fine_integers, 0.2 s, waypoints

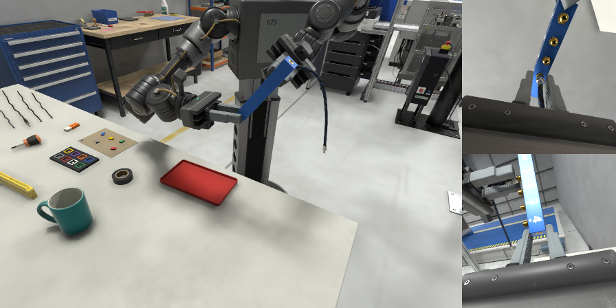R 585 -295 299, 64 76 9, 77 -64 -4, 24. L 605 -224 392, 76 -64 -5, 46 60 -66, 21. Camera 1089 -442 560, -79 21 -57, 23 97 3
58460,-29495,29939,-16169,-7157,-17430,2445,60474,-22438,39223,-148,17329,-10742,2097

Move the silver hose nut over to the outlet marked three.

58421,-29503,30010,-16126,-7132,-17468,14,60426,-22411,39262,-144,17331,-10737,2090
